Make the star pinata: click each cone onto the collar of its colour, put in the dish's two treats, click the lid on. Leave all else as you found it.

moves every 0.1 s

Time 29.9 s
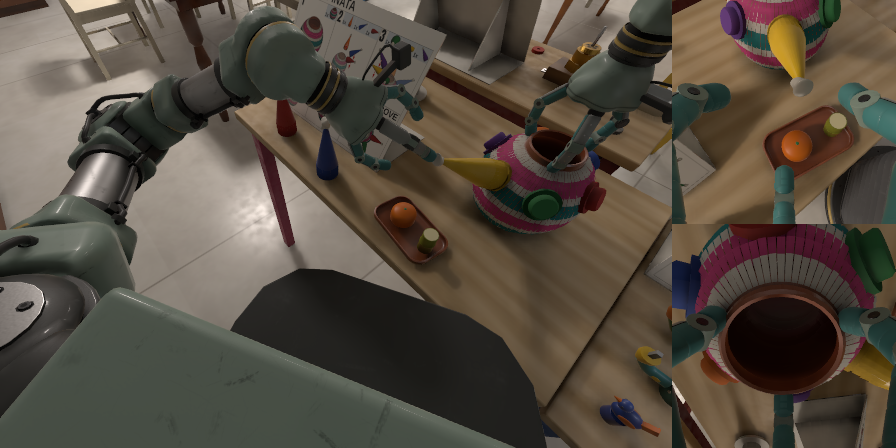C556 R597583348501600500400501497089t500446647i545526647m455526647e615524279 L528577343579561505538458418090t500553647i545474646m453474647e418572338 E520556

L458495521454455503500e480500492
L457495521455453502500
L456495522456451501500
L455495522458450500500
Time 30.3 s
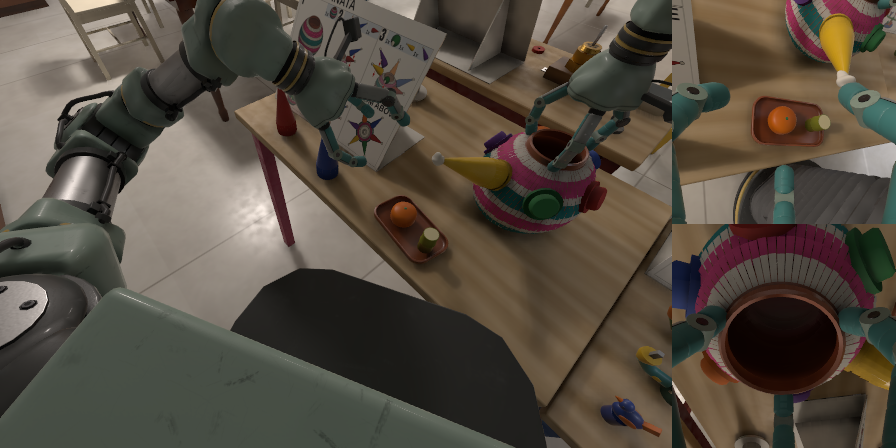C556 R597583348501600500400501497089t500446647i545526647m455526647e615524279 L515575350573567511567432471090t500553647i546474646m453474647e412571335 E520556

L455495522459449498500
L455495521460447497500
L455495521462446496500
L456495520463446495500
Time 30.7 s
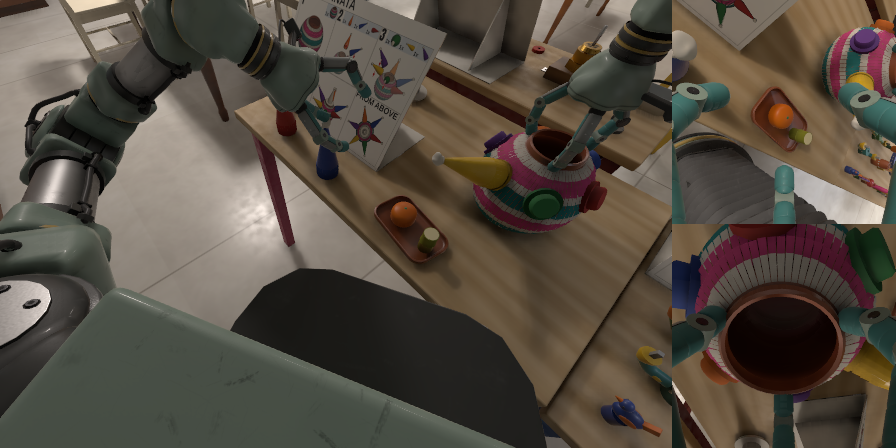C556 R597583348501600500400501497089t500446647i545526647m455525647e615524279 L501574357566572519563432538090t500553647i546474646m453474647e405570332 E520556

L457496519465446494500
L460498517467447493500
L465501516470450493500
L473509515475456493500e495508494
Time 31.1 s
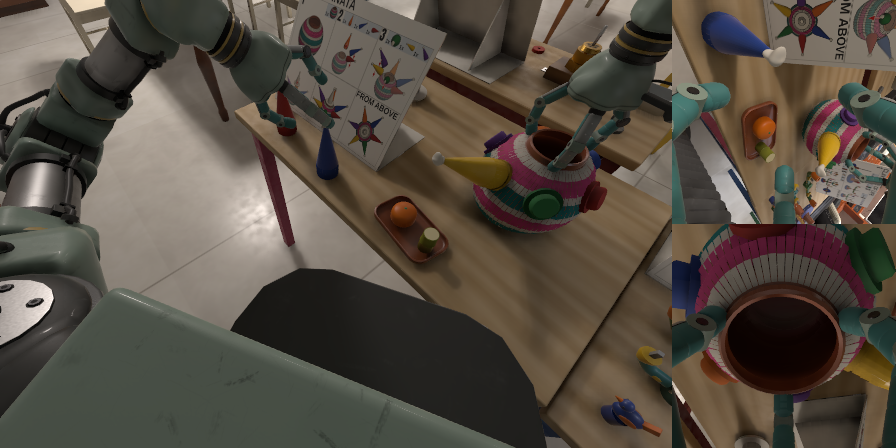C556 R597583348501600500400501497089t500446647i545526647m455525647e615524279 L488574363558577527523452585090t500553647i546474646m453474647e399568328 E520556

L482519514481464494500
L492527511487475496500
L499530509492485498500
L502522505496492499500
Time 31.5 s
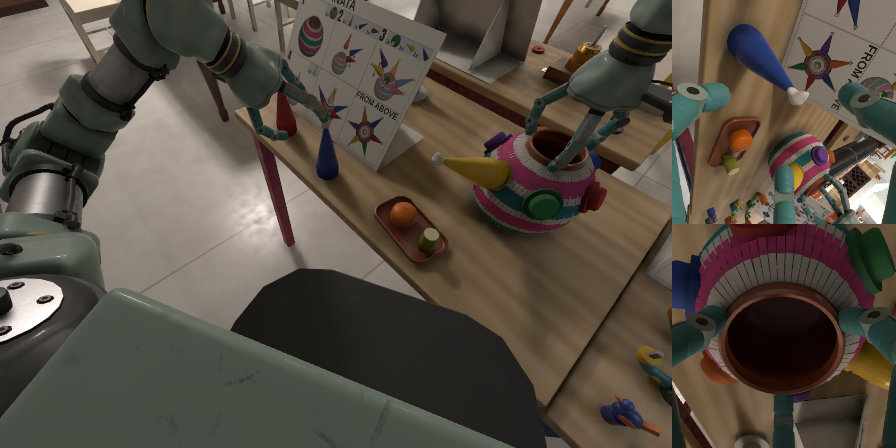C556 R597583348501600500400501497089t500446647i545526647m455525647e615524279 L484581368553579531492468594090t500553647i546474646m453474647e399573327 E520556

L502513502
hold
hold
L501499499
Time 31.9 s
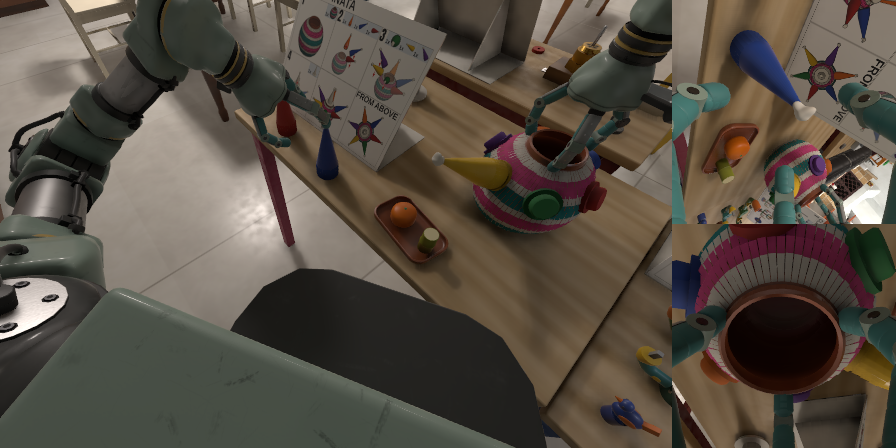C556 R597583348501600500400501497089t500446647i545526647m455525647e615524279 L484585368552579532489469595090t500553647i546474646m453474647e399575326 E520556

Rt499515499i483488498
hold
hold
hold
L501498499
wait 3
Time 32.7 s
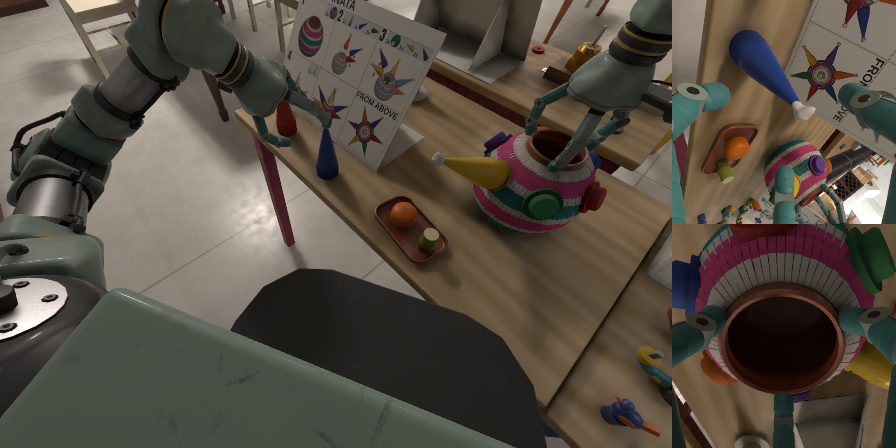C556 R597583348501600500400501498089t500446647i545526647m455525647e615524279 L485585369552579532489469595090t500553647i546474646m453474647e399575326 E520556

R500499498500495500500 L503509500t500496500i496502500m504502500
R500499498500489500500 L507520502t500495500i495503500
R500499498500480500500 L511536505t500495500m504502500
R500499499500470500500 L515548507t500495500i496502500m504502500
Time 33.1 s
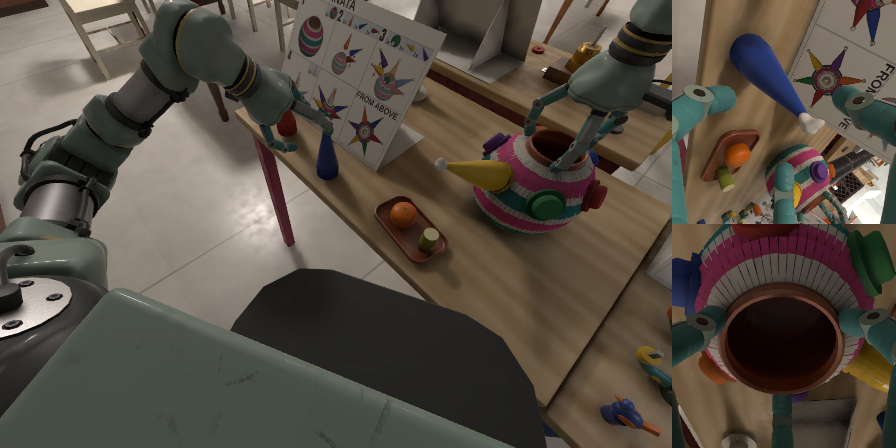C556 R597583348501600500401501486089t500446647i544527647m454524647e615523279 L487591370552579532489469595081t500548647i541476646m457476647e400578326 E520556

R500499499500460501500 L517554509t500495500i496502500m504502500
R500499499500452501500t499515499i484486498m520490497 L517555509t500495500i496502500m504502500
R500499499500447501500 L515547507t500495500i496502500m504502500
R500499498500445500500 L511537505501499499500t500495500i496502500m504502500
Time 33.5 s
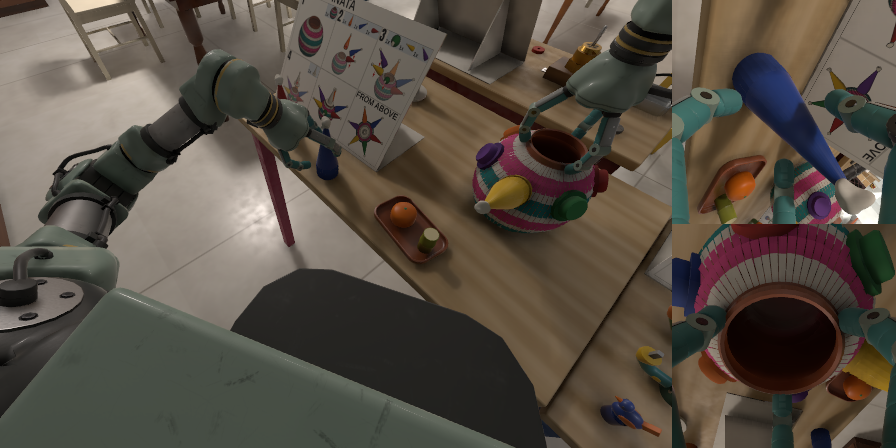C556 R597583348500600500418500442089t500445647i545526647m454524647e614523279 L491608373552579531489470595070t500542647i537479646m462478647e403587324 E520556

R500499498500444500500 L507522503t500495500i496502500m505503500
R500499498500444500500 Lt500495500i496502500m505503500
R500499499500444500500t499515498i484486497m521491497 L501504500500500500500t500495500i496502500m505503500
R500499499500444500500 L501500499t500495500i496503500m505503500
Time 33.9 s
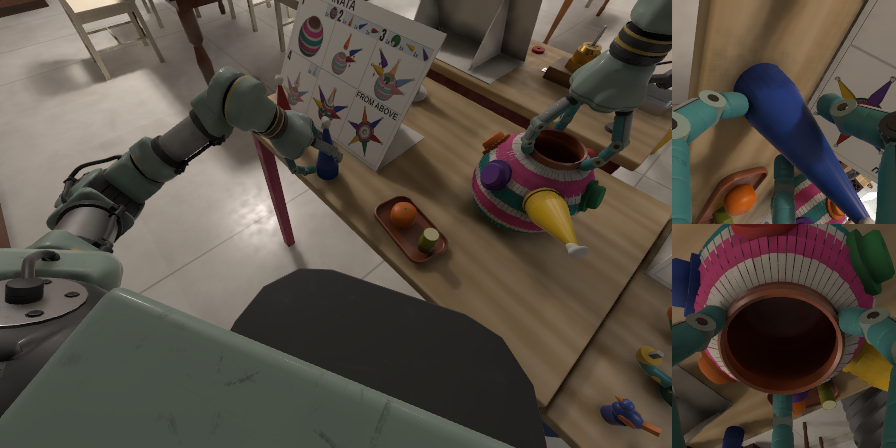C556 R597583348500600500463500407089t500445647i545526647m455525647e614522279 L493612373552579532488469594058t500535647i533481646m467481647e405591322 E520556

R500499499500443501500 Lt500495500i496503500m505503500
R500499498500443501500 Lt500495500i496503500m505503500
R501499498500443501500 Lt500495500i496502500m505503500
R500499498500443500500 Lt500495500i496502500m505503500
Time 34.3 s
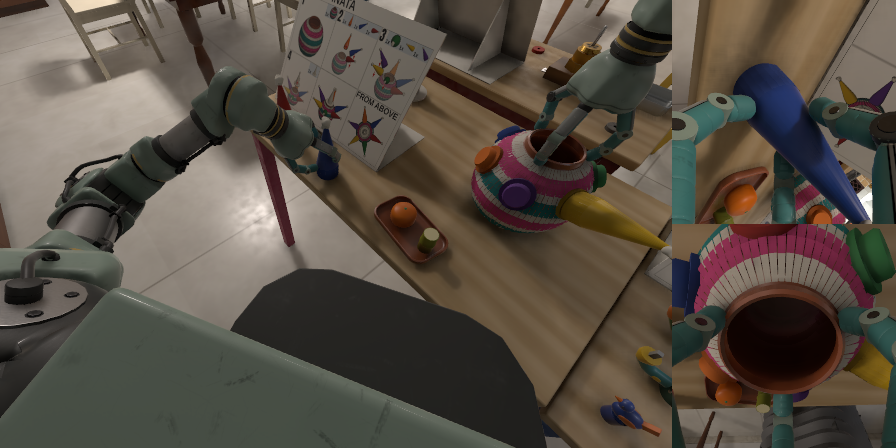C556 R597583348499600500520500402089t500445646i545526647m455525647e614521279 L493612373552579532489470595046t500529647i528484646m473484647e405591322 E520556

R500499499500444500500 Lt500495500i496502500m505503500
R500499499501444500500 Lt500499500i499501500m501500500
R500499499500444500500 Lt500494498i494504498m508504497
R500499498500443501500 Lt500489496i487507495m514508494
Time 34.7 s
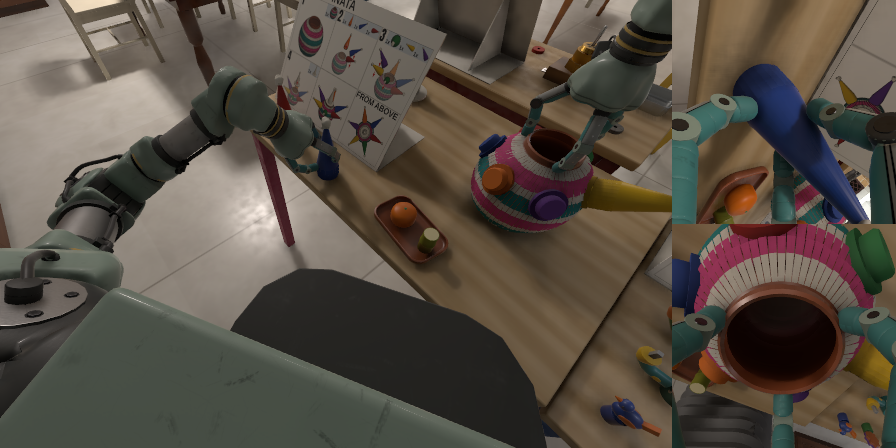C556 R597583348500600500570500429089t500445646i545526647m455525647e613520279 L493612373552579532489470595043t500528647i527485647m475485647e405591323 E520556

R500499498500443501500 L500499499t500485494i482510492m519512491
R500499499500444501500t499515499i485486497
R500499499500448500500 Li485509494
R500499499500454500500 Li488507495m519512491
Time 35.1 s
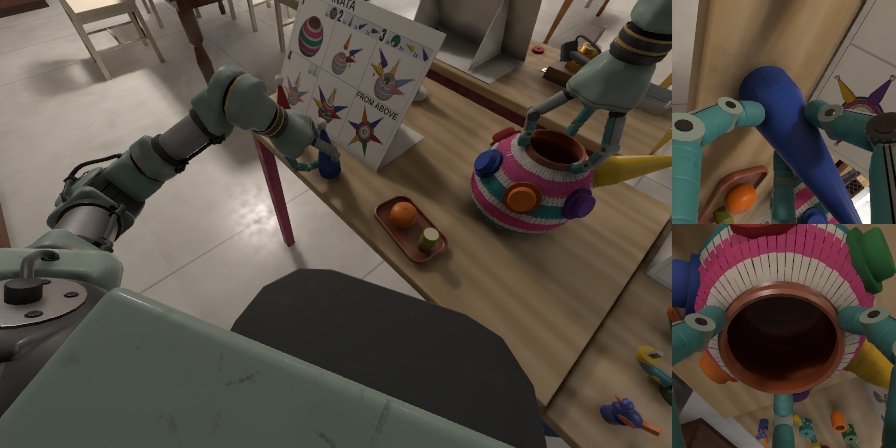C556 R597583348500600500597500477089t500445646i546525647m455525647e613519279 L493612373552579532489469595038t500527646i522488644m475485647e405591323 E520556

R500499499500463500500 Li490506496
R500499499500473500500
R500499499500483500500
hold
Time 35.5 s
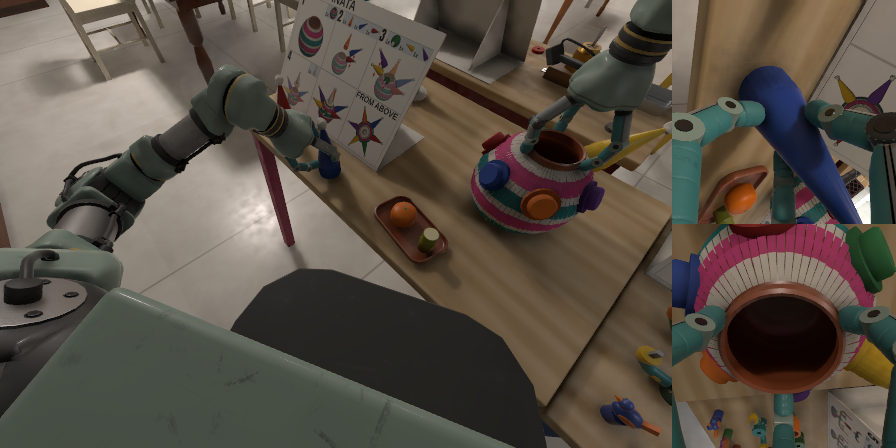C556 R597583348500600500600500505089t500445646i546525647m456525647e613519279 L493612373552579532489469595038t500527646i522488644m475485646e405591323 E520556

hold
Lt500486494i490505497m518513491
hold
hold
